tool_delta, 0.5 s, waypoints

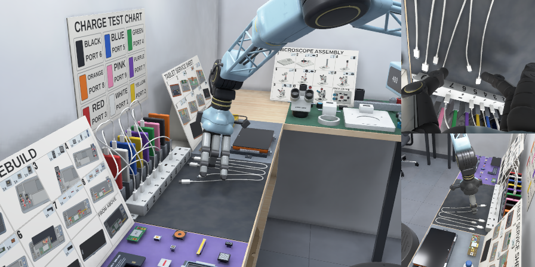R 29 515 1108, -19 98 -2, 8 0 -100, 73, tips 0 -58 176, 30 122 159, 0 39 168, -30 125 157. Base. Camera 574, 0 36 93, 100 -1 0

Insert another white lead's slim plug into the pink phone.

R497500503498503494467t500520484i500503497m500485491 B500500500
